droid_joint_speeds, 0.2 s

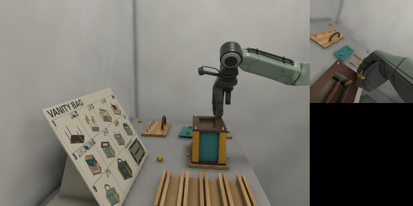R joints -11 31 76 -39 -109 87, 671 -14 156, 0 0 -100, 2 -100 0, 17, tips 18 35 148, 30 73 150, 7 69 150, -13 52 67. Torso joints 758. Base. Camera 746 968 373, 19 -97 -18, -98 -19 -1

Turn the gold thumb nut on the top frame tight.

[0.05, -0.47, 0.78, 0.14, 0.66, -1.37, 0.73, 0.005, -0.015, 0.000, 0.001, 0.026, -0.001, 0.005, 0.056, 0.002, 0.000, -0.010, 0.030, 0.000, 0.000, 0.000, 0.00]
